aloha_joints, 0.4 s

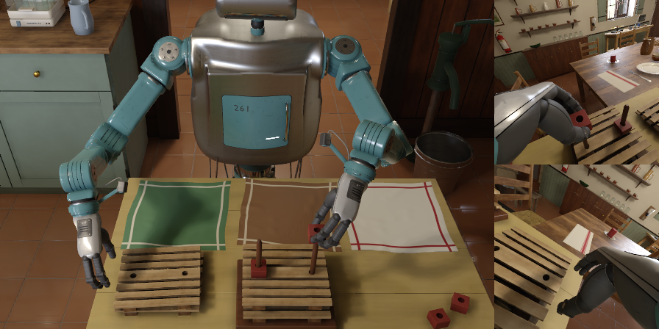R joints 53 35 -14 81 46 -78 12, 641 -344 871, 0 21 -98, 100 -1 0, 69, tips 15 5 125, 21 88 126, 4 89 126. L joints 74 21 -30 83 50 -83 43, 665 119 1018, 0 -50 -87, -100 0 0, 29, tips 15 -23 124, 22 -67 126, 4 -68 125. Torso joints 228. Base. Camera 1398 -28 1779, -78 0 -62, 0 100 0
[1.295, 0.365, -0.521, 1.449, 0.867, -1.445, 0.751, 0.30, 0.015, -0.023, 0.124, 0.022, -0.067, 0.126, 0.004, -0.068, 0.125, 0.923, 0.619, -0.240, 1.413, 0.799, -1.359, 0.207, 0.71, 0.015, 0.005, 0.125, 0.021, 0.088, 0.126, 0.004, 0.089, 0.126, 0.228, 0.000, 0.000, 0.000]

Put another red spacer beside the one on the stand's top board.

[1.272, 0.367, -0.523, 1.451, 0.860, -1.425, 0.745, 0.15, 0.016, -0.037, 0.121, 0.021, -0.058, 0.124, 0.004, -0.065, 0.124, 0.923, 0.619, -0.240, 1.413, 0.799, -1.359, 0.207, 0.71, 0.015, 0.005, 0.125, 0.021, 0.088, 0.126, 0.004, 0.089, 0.126, 0.228, 0.000, 0.000, 0.000]
